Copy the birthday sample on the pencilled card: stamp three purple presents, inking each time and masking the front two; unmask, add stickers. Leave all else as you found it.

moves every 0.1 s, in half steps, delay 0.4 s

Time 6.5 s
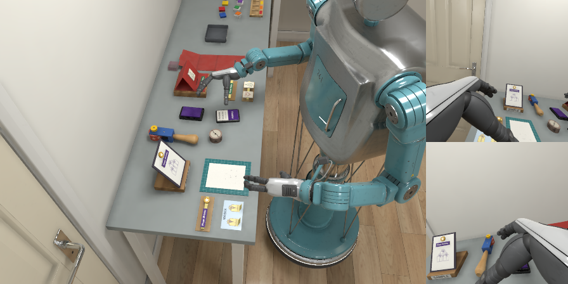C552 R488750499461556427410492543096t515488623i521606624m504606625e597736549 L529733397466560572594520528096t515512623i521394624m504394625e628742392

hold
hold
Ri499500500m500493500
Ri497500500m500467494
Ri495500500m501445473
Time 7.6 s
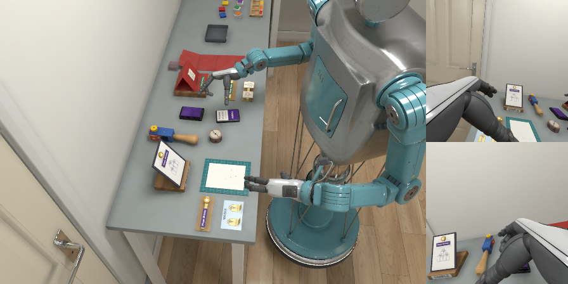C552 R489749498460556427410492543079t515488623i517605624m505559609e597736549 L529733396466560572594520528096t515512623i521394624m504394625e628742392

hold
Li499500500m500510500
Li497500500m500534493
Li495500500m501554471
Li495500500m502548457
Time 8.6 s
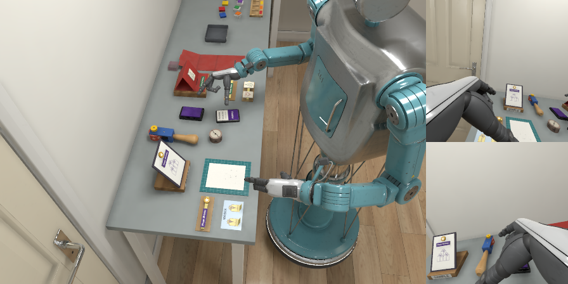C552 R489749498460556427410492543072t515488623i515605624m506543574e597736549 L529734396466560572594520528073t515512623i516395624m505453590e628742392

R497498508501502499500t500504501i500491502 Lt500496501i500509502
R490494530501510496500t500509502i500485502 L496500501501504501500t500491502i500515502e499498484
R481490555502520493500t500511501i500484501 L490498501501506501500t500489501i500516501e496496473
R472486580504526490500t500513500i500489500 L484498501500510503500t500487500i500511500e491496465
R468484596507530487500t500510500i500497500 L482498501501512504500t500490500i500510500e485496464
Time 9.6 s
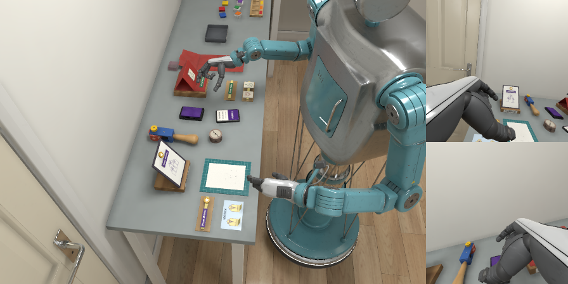C552 R482746518451562438420498561046t515505625i515587626m506543574e595736549 L526733397470559575595522521044t515495625i515417626m506456575e626741385

R465482599507534487500t500499500i500501500m500499500e442490518 L475496483501512504500t500490500i500507500
R463482600507534487500t499500500i500502500e439488518 L473494476501512504500t500489500i500505500
R463482600506534486500t500498500e435484516 L472492471503510503500t500499499i500504499
R463482600506534486500t500501500e432480516 L472492469503508503500t500492498i501511497m500500498
R463482600507534487500e432474519 L476492467t500497500i500500499m501500500
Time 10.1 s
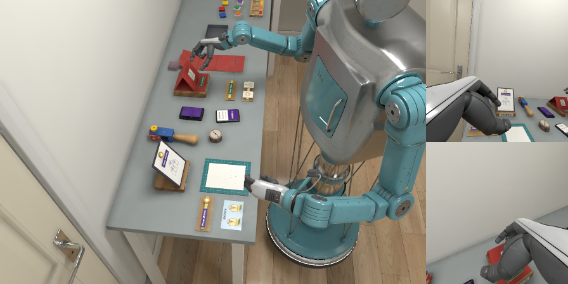C552 R474743542444570456440502580038t515510624i515582625m506544574e583737550 L521732396477557579596525510021t515481625i515434626m506456574e618740378

R463482600507534487500 L478490466501502501500i500497501m500500501
R463482600507534487500 L479490464t500498501m500500501
R462482599506532486500 L481492463t501494498i501506498m500500499
R465484593506530489500 L483490466t500498500i500499500m500500499
R471486579504526490500 L488492473
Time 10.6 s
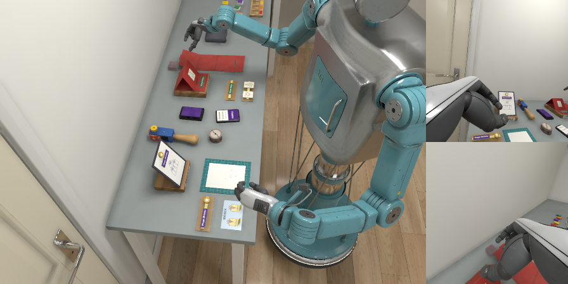C552 R463738572443580480470503595038t515510625i515584625m506543574e566732555 L514730387482555582596528502006t515470624i516442624m506456574e608737372

R479490556504520493500 L492494480m500500501
R490494530
R497500508501504499500 L500500497
R500500500
hold
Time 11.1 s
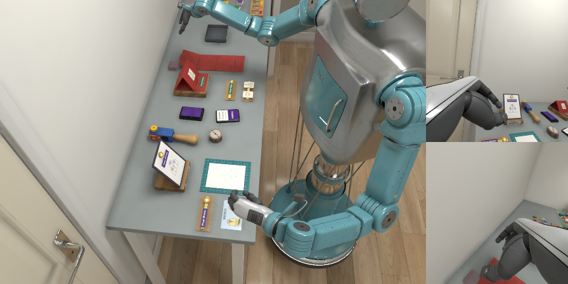C552 R454734597449586497497501600038t515510625i515584625m506543574e548721559 L509728379483554582596528502005t516468624i516439625m506456574e602734367

hold
hold
R500502500 L500502500
R500510500e497514494 L500510500e504508496
R500526500e492532483 L500524500e507522490
R499540499e488550476 L500540500e510534487
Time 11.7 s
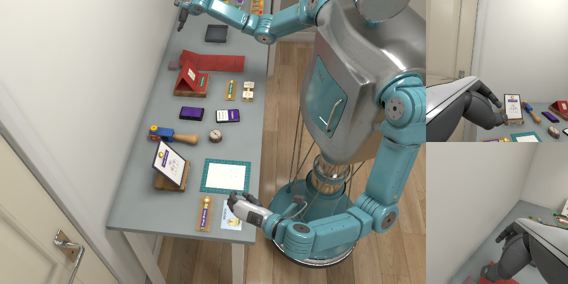C552 R454734599450587500500500600038t515510625i515584625m506543574e545719559 L509727378482554582596528502006t515468625i516438625m506456575e601734366

R497550500e488558473 L499550499e509540489
R497554500e489558474 L499556499e509542492
R500550500501500499500e490554479 L500550500e507542493
R500544500e492552483 L500542500e506540492
R500540500e492550486 L500540500e503540492
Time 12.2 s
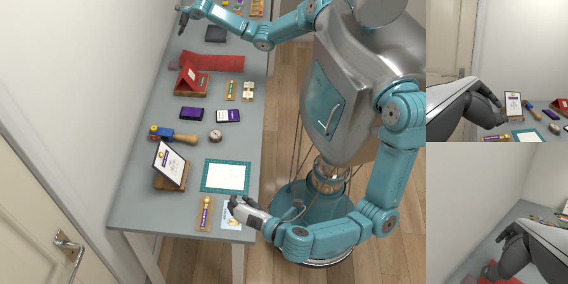C552 R453740599450587500500501600038t515510625i515584625m506543574e544725556 L509734378482555582596528502006t515468625i516438625m506456575e603738364

R499540499e492550486 L500540500e504540493
R500538500e490550487 L500540500e504540493
R500540500e490550484 L500540500e503542492
R500542500e489552483 L500542500e504542493
R500542500e488552481 L500542500e504540490
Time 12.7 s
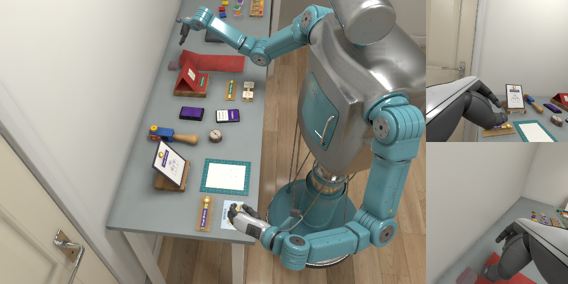C552 R453752599451587500500500600038t515510625i515584625m506543574e541739551 L509745378482554582596528502006t515468625i516438625m506456575e604748362

R500538500e485550479 L500538500e506538489
R500526500e480546480 L500526500e503536486
Re483528480 Le504520487
R500502500499500501500 L500502500501500501500
hold
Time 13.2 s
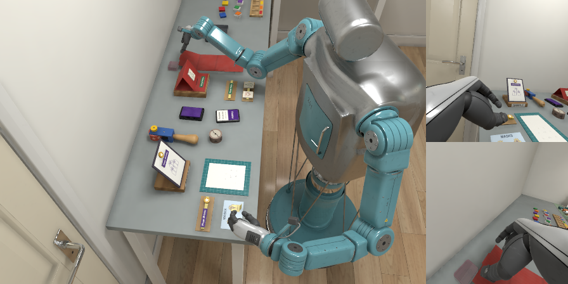C552 R453764599451587500500500600038t515510625i515584625m506543574e538752546 L509757378482554582596528502006t515468625i516438625m506456575e605759360

R503504500500500500500
R500504500
hold
R497502497500502497500 L500500500
R487506490500506492500
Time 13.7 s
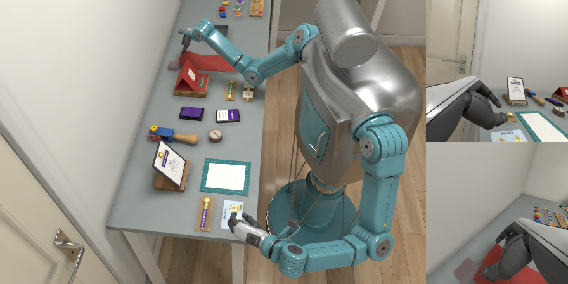C552 R454765599450586499500501600038t515510625i515584625m506543574e535758543 L509759378482554582596529502006t515468625i516438625m506456575e606764358

R476510481499512484500 L500500500
R465514476497518477500
R464516474497522475500
R469512477499518479500
R478508483500514483500
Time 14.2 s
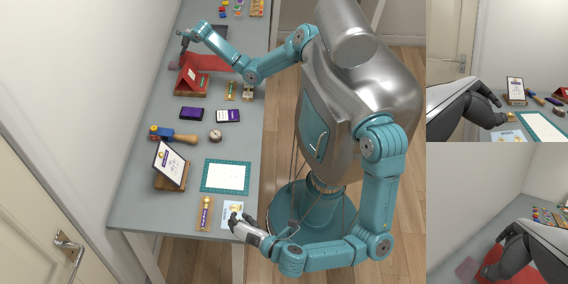C552 R452767598454589501503500600038t515510625i515584625m506543574e533757542 L509760378482554582596529502006t515468625i516438625m506456575e606764358

R489504491
hold
hold
R494520500
R487540501
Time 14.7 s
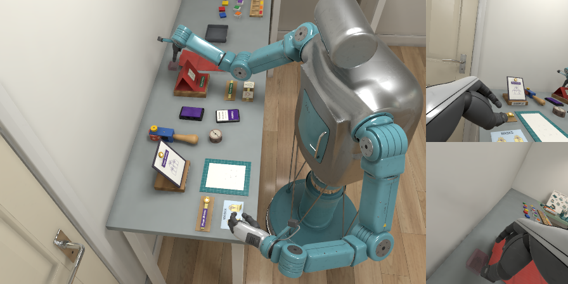C552 R445770592471596506518500598038t515510625i515584625m506543574e520747539 L509760378482554582596529502006t515468625i516438625m506456575e606764358

R483552503
R483552503
R487542501
R491528503
R493522501
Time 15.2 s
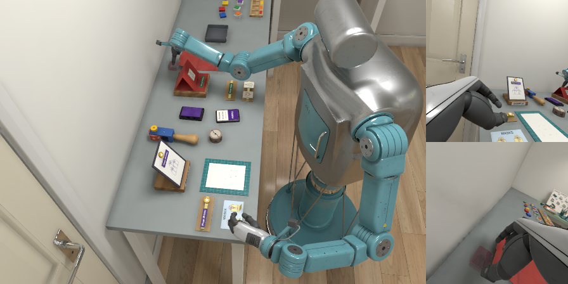C552 R443775592471596506518500598038t515510625i515584625m506543574e519746538 L509760378482554582596529502006t515468625i516438625m506456575e606764358

R493520501
R496514501
hold
hold
Rt500502500i500497500
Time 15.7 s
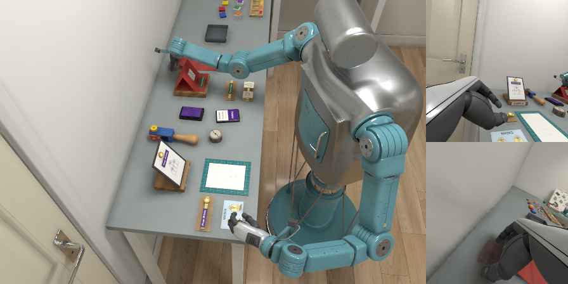C552 R440785593471596506518500598038t515510625i515584625m506543574e518744538 L509760378482554582596529502006t515468625i516438625m506456575e606764358

Rt500504500i500495500
Rt500504500
Rt500504500i500495500
Rt500504500i500495500
Ri500495500
Rt500504500i500495500
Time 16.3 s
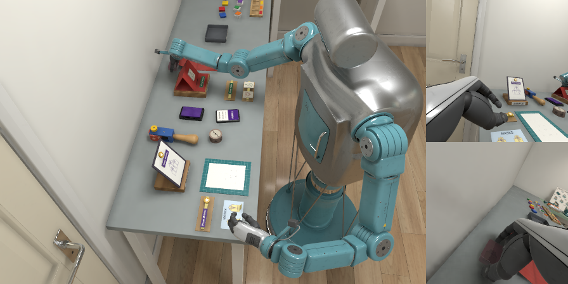C552 R440786593471596506518500598035t515512625i515581625m506543574e518743539 L509760378482554582596529502006t515468625i516438625m506456575e606764358

Rt500501500i500499500
Rt500506499i500494499m500500499
Rt501512498i501488498m500500497
R500498500t501516497i502484497
R500490500m500500497
R497480500t501517497i502483496m500500497
R497466500t501516497m500500497
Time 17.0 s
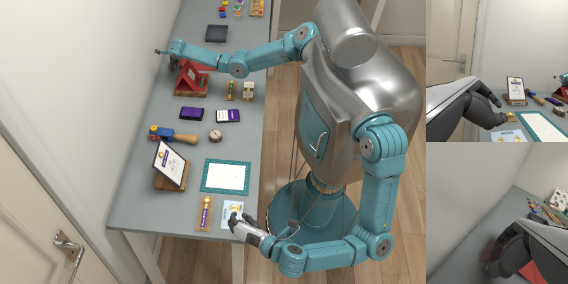C552 R440786593471596506518500598027t515517624i515574625m506543574e518743539 L509760378482554582596529502006t515468625i516438625m506456575e606764358

R497456500m500500497
R500456500m500500497
R500464500
R500480500m500500497
hold
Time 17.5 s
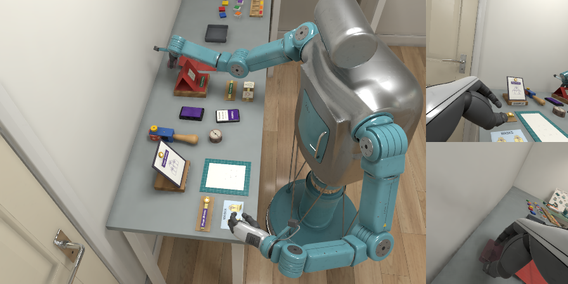C552 R440781593471596506518500598025t515518624i516573625m506543569e517743539 L509760378482554582596529502006t515468625i516438625m506456575e606764358

hold
R503474486m500501498
R509448472
R513426456500498500500
R518416449500494500500
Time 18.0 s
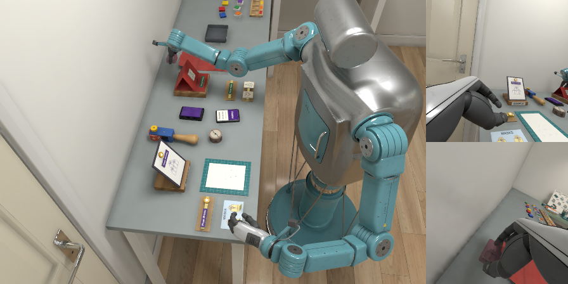C552 R440775593471596506518500598025t515518624i516573625m506543564e517741539 L509760378482554582596529502006t515468625i516438625m506456575e606764358

R519424439500484500500
R522442437499472499500
R519470442499464499500
R516488451500462500500
R515500455500460500500
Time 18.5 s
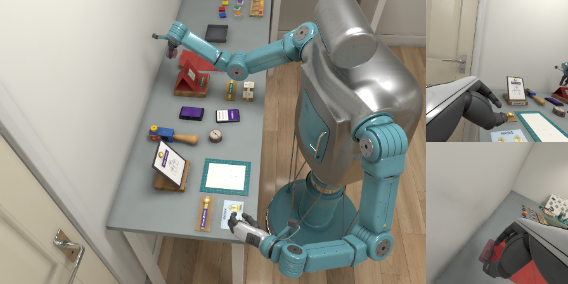C552 R443758583470595505515500599026t515518624i516573625m506544563e516743535 L509760378482554582596529502006t515468625i516438625m506456575e606764358

R515500458499460499500
R515500458499460499500
R513500456500462500500
R513502456500462500500
R515500458500462500500
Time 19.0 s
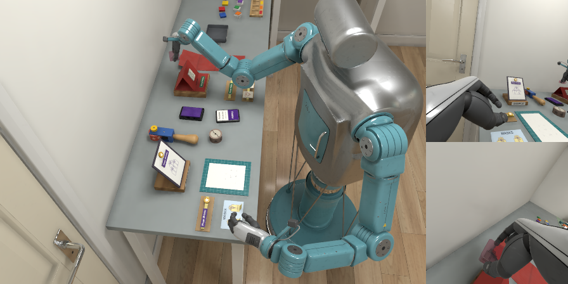C552 R447753569471595495482500598026t515518624i516573625m506544563e521751532 L509760378482554582596529502006t515468625i516438625m506456575e606764358

R515500458499460499500
R513500456499460499500
R512500458500462500500
R512500458500462500500e515510507
R513500456500460500500
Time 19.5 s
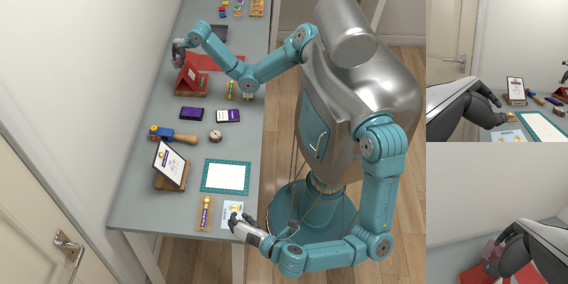C552 R451753558474596487452499588026t515518624i516573625m506544563e527757531 L509760378482554582596529502006t515468625i516438625m506456575e606764358

R513500456499460499500
R513500456499462499500
R513500456500462500500
R513500456500460500500
R512502455497460500500
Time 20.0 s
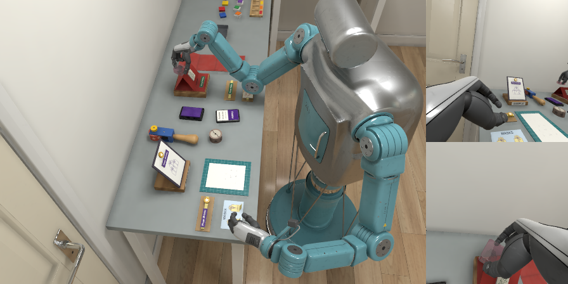C552 R455753545481596478422499562026t515518624i516573625m506544563e531760532 L509760378482554582596529502006t515468625i516438625m506456575e606764358

R515510449497462500500
R518526441500464500500
R519550434500472500500
R519568434500484500500
R518568444500492500500e554532492
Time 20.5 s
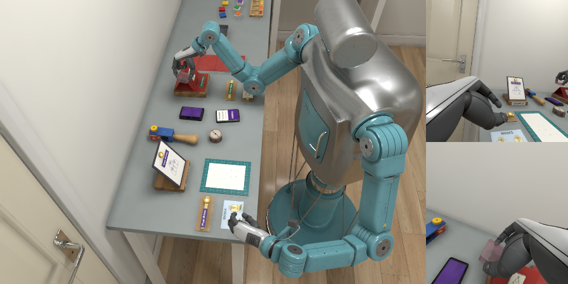C552 R459753533491596472405500531026t515518624i516573625m506544563e533761532 L509760378482554582596529502006t515468625i516438625m506456575e606764358

R513556459e547522505
R507532479e527512505
hold
hold
hold
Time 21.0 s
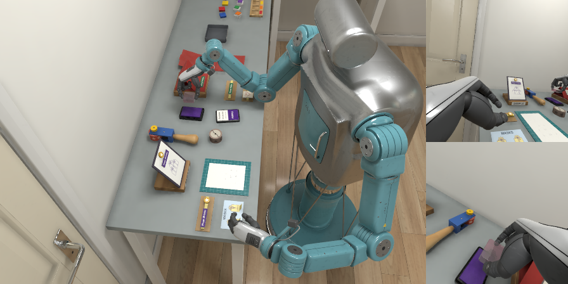C552 R464767517496596472401500513026t515518624i516573625m506544563e543768528 L509760378482554582596529502006t515468625i516438625m506456575e606764358

R500520500
R500542500
R500552500e530510510
R499548499e528506523
R500536500t502517497m500501500e521504519
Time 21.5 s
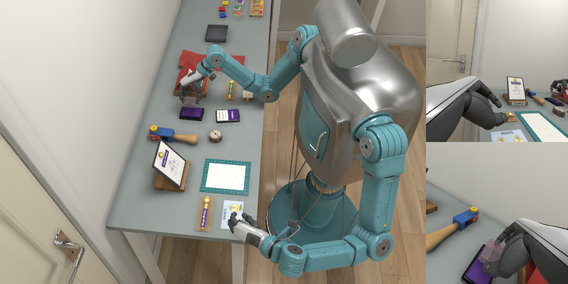C552 R464770516496596471401499513026t515518624i516573625m506544563e546769528 L509760378482554582596529502006t515468625i516438625m506456575e606764358

R500524500e513502507
R500512500
R500510500499500499500
hold
hold
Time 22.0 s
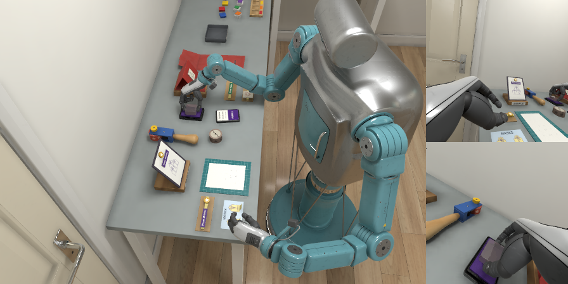C552 R464781515496596471401500514026t515518624i516573625m506545563e553771531 L509760378482554582596529502006t515468625i516438625m506456575e606764358

R501494499
R501476499
R503450492
R509436480
R522452454
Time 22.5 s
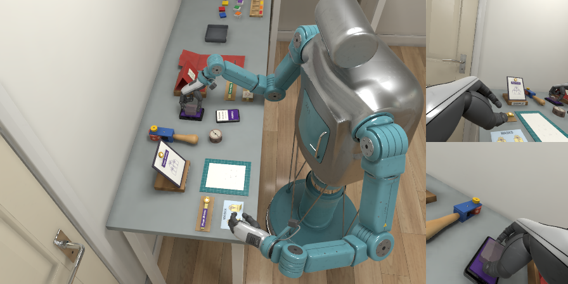C552 R464782515496595471401499514026t516518624i516573625m506545563e553771531 L509760378482554582596529502006t515468625i516438625m506456575e606764358

R535476424e503506480
R544492407e514508483
R544498404e513506490
R542500406e507504487
R544500407e502502487
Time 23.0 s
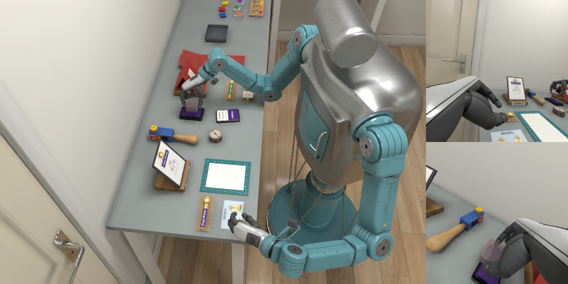C552 R466771511496596471401500514027t516518624i516573625m506545563e549770530 L509760378482554582596529502006t515468625i516438625m506456575e606764358

R545500406e495500486
R544500404e485496487
R542500406e476494484
R544498407e475492477
R545498406e468488473
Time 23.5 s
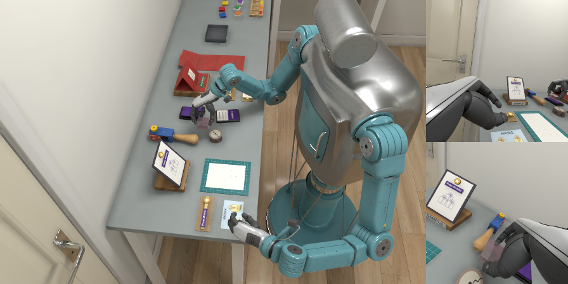C552 R479770483496596471401500514027t516518624i516573625m506545563e551771526 L509760378482554582596529502006t515468625i516438625m506456575e606764358

R544500404e462484470
R542508406e475490454
R542514409e498498441
R544524410e514504437
R541534416500500500500e521504444
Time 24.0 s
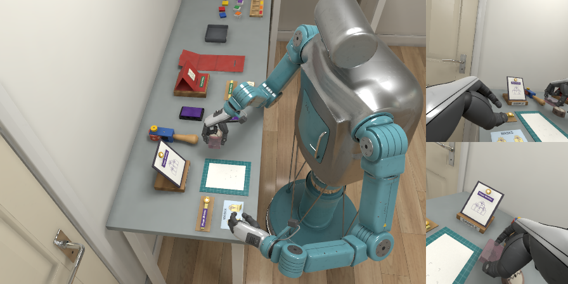C552 R491770458496596471401500514027t516518624i516573625m506545563e545770521 L509760378482554582596529502006t515468625i516438625m506456575e606764358

R531536431
R522530451
R513518473
hold
hold
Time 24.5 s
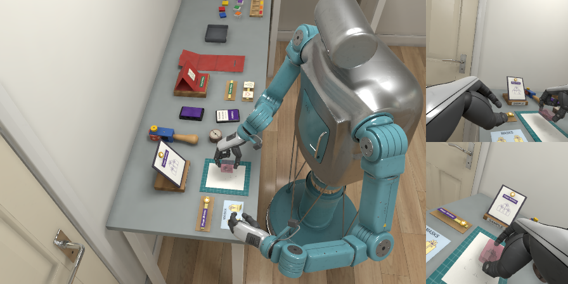C552 R501776435496596471401500514027t516518624i516573625m506545563e544769507 L509760378482554582596529502006t515468625i516438625m506456575e606764358

hold
R500512500
R503524500
R503526500
R500524500
R499520501
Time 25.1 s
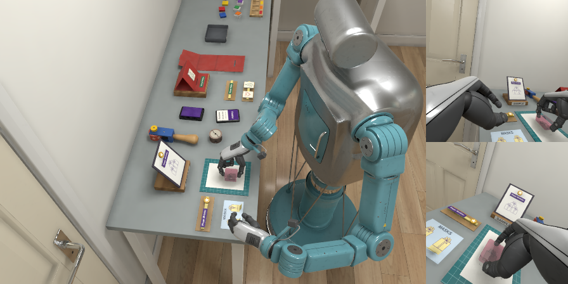C552 R503779430496596471401500514027t516518624i516573625m506545563e547769503 L509760378482554582596529502006t515468625i516438625m506456575e606764358

R499518501
hold
hold
hold
R500494500
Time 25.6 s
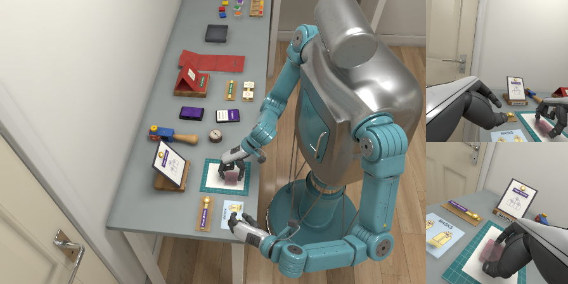C552 R504785430496596471401500514027t516518624i516573625m506545563e549771505 L509760378482554582596529502006t515468625i516438625m506456575e606764358

R500478503
R494452511e479490495
R485438528
R471454559
R459480587
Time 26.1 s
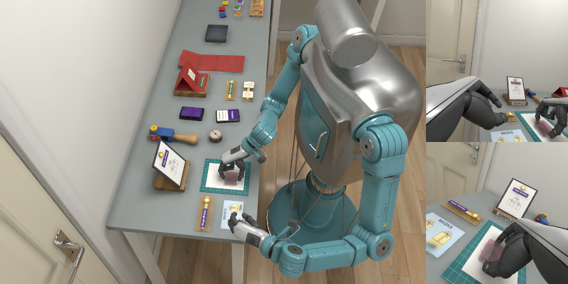C552 R504785430496596471401500514027t516518624i516573625m506545563e549771505 L509760378482554582596529502006t515468625i516438625m506456575e606764358

R453492601
R452494603e490496585
R453494601e492492586
R453494601e497488586
R452494603t500517497
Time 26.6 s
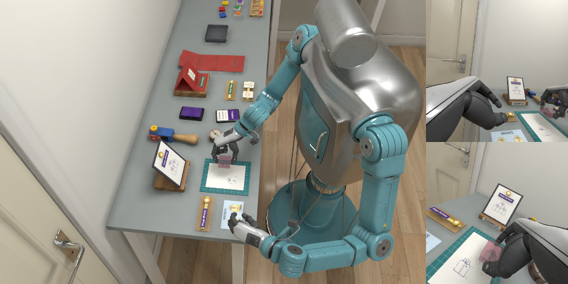C552 R497774445496596471401500514027t516517624i516573625m506545563e544769510 L509760378482554582596529502006t515468625i516438625m506456575e606764358

R452494603
R452494603
R453494601
R453494601
R453494601
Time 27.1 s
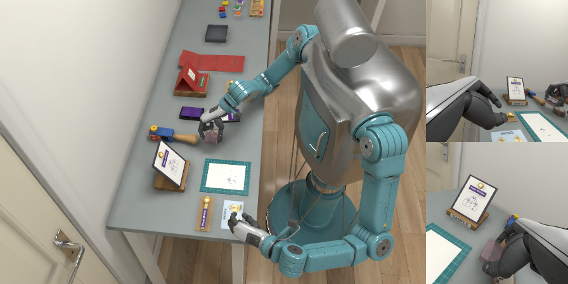C552 R484773472496596471401500514027t516518624i516573625m506545563e543767533 L509760378482554582596529502006t515468625i516438625m506456575e606764358

R452494603
R453494598
R459494584
R471496565
R484498535
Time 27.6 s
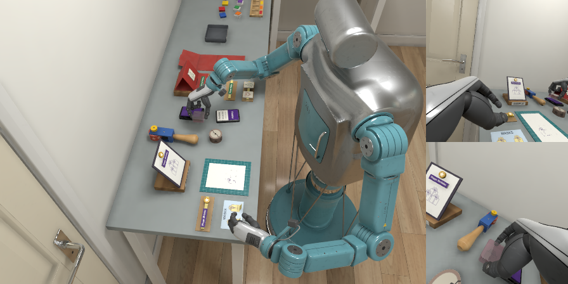C552 R472771498496596471401500514027t515518624i516573625m506545563e546760551 L509760378482554582596529502006t515468625i516438625m506456575e606764358

R494500511
R499500501
hold
hold
R500512500
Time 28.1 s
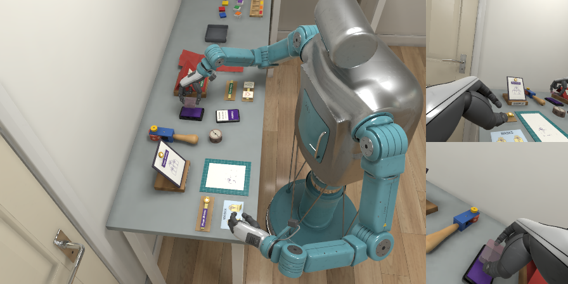C552 R464770515496596471401500514027t515518624i516573625m506545563e547755561 L509760378482554582596529502006t515468625i516438625m506456575e606764358

R500526500
R500532500
R501530501
R501532501
R500536500
R500532500
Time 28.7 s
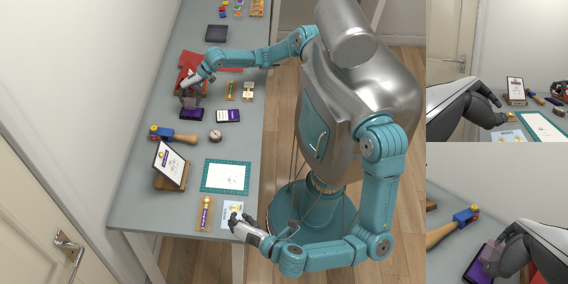C552 R464774515496596471401500514027t515518624i516573625m506545563e548755560 L509760378482554582596529502006t515468625i516438625m506456575e606764358

R500524500
R500512500
hold
hold
R500496500
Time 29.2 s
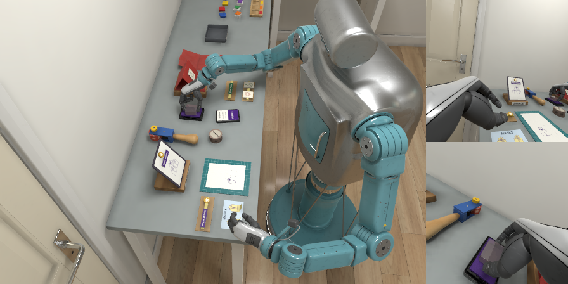C552 R464781515496596471401500514027t515517624i516573625m506545563e552758559 L509760378482554582596529502006t515468625i516438625m506456575e606764358

R501478499
R504450490e480484508
R510432479
R526450449
R542480420
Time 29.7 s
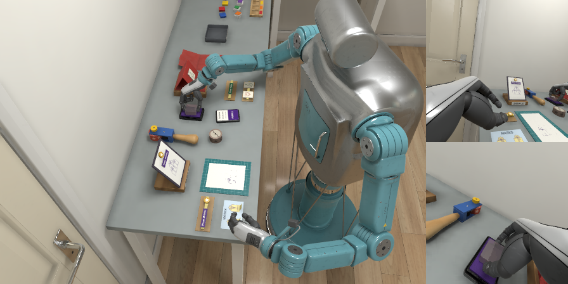C552 R464781515496596471401500514027t515518624i516573625m506545563e552758559 L509760378482554582596529502006t515468625i516438625m506456575e606764358

R551496406
R551498403
R551498403
R551498403
R551500403
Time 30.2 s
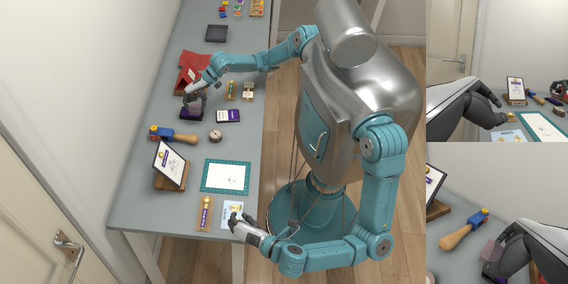C552 R471770503496596471401500514027t515518624i516573625m506545563e547757557 L509760378482554582596529502006t515468625i516438625m506456575e606764358

R551500403
R551500403499498499500
R551500403e490514423
R549504404e492512424
R551512406e502510425
